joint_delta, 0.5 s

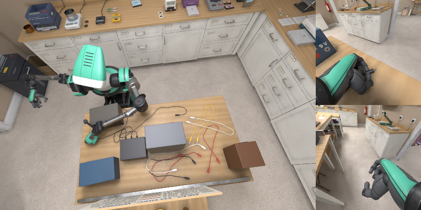R joints 145 140 -64 131 107 -99 38, 253 -459 140, 29 39 -87, 82 -57 1, 17, tips 17 25 106, 17 69 107, 6 44 74, -10 40 66, -22 39 60. L joints 119 25 -98 99 93 -39 52, 526 -135 -2, -28 -41 -87, -83 56 0, 0, tips 18 -35 105, 19 -57 107, 7 -44 71, -10 -40 63, -21 -39 57. Torso joints 104. Base. Camera 835 443 1110, -43 0 -90, 11 99 -5

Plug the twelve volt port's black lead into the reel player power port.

R500500500500500500500499t501500499m500500500r500500500l500500500 L513500522494522474491499t501490496i502511495m500500494r500500495l500499497 B500500500
